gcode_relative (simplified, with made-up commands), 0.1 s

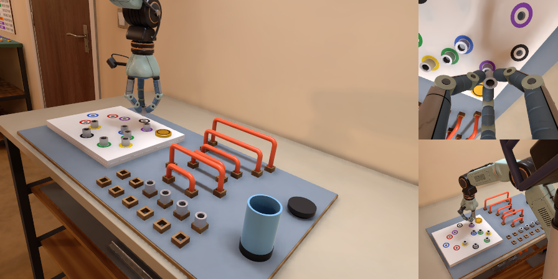R 538 138 96, 0 -1 -100, 100 1 0, 15, tips 0 -13 146, 15 8 146, -14 8 146. Base. Camera 51 -501 362, 72 57 -40, 65 -75 9

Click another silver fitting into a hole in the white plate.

G91 G1 X10.6 Y11.3 Z-5.9 A0.0 B0.0 C0.0 S0.4
